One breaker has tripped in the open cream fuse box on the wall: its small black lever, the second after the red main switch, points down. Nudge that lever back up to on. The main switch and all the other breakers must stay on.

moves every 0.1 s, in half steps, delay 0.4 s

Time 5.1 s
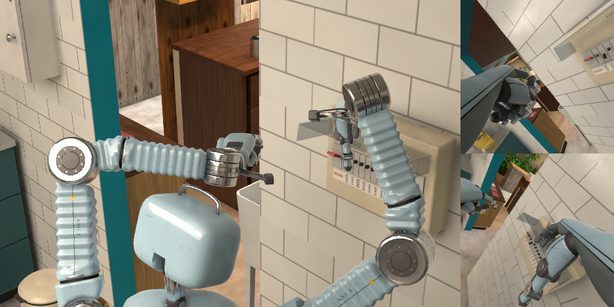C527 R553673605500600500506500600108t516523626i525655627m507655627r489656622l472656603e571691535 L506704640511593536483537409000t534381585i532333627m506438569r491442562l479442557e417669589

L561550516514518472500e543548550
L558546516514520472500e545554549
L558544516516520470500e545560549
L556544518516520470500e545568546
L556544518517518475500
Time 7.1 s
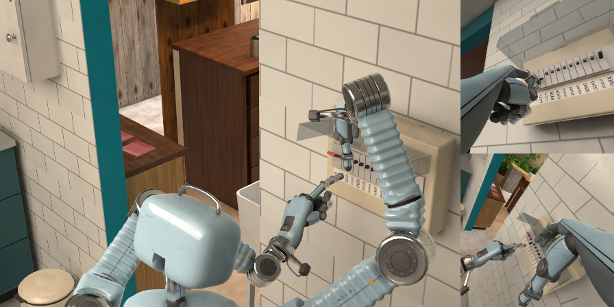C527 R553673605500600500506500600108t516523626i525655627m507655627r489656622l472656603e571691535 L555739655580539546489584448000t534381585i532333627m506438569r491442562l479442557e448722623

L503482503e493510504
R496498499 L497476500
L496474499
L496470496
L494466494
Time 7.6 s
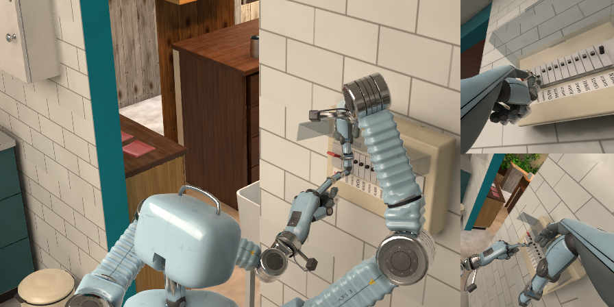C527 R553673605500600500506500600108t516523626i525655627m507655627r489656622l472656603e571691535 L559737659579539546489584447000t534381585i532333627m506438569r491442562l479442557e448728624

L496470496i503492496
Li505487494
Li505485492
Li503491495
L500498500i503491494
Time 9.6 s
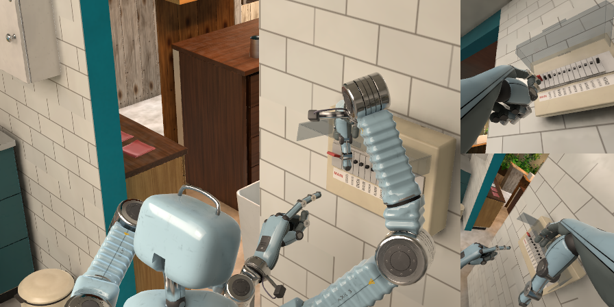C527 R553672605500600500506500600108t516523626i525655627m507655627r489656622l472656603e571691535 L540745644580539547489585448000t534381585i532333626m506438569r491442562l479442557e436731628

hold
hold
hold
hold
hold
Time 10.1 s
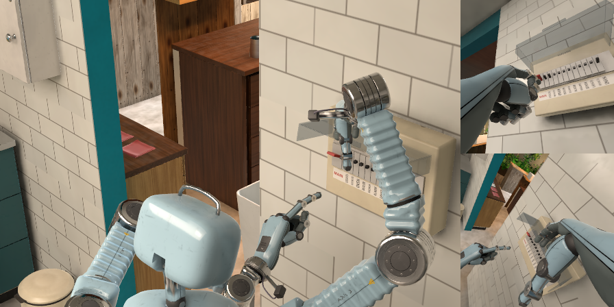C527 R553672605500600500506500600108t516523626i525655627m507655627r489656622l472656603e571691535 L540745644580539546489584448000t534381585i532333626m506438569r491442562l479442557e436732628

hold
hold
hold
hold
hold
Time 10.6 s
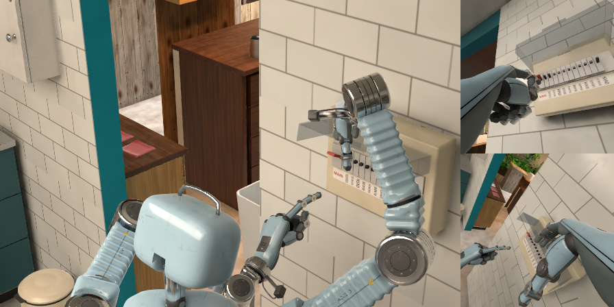C527 R553672605500600500506500600108t516523626i525655627m507655627r489656622l472656603e571691535 L540745644580539546489584447000t534381585i532333626m506438569r491442562l479442557e436732628

done
